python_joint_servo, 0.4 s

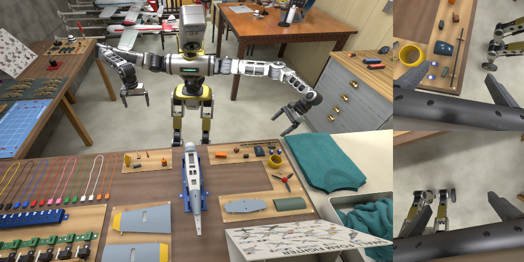R joints 140 62 -124 118 115 -90 39, 360 -270 187, 0 0 -100, 17 -98 0, 110. L joints 116 75 -117 59 130 -95 -95, 428 499 143, 10 -54 -84, -98 -18 0, 110. Torso joints 375. Base. Camera 1167 123 851, -69 -5 -72, -8 100 0
right.servo_j([2.450, 1.075, -2.170, 2.057, 1.999, -1.578, 0.687])
right.gripper.move(0.110)
left.servo_j([2.029, 1.305, -2.049, 1.023, 2.265, -1.666, -1.660])
left.gripper.move(0.110)
torso.move(0.375)
base.move(0.000, 0.000, 0.000)

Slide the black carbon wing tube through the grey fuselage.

right.servo_j([2.454, 1.074, -2.168, 2.053, 2.003, -1.583, 0.685])
left.servo_j([2.008, 1.308, -2.159, 1.045, 2.323, -1.565, -1.722])
left.gripper.move(0.056)
torso.move(0.372)
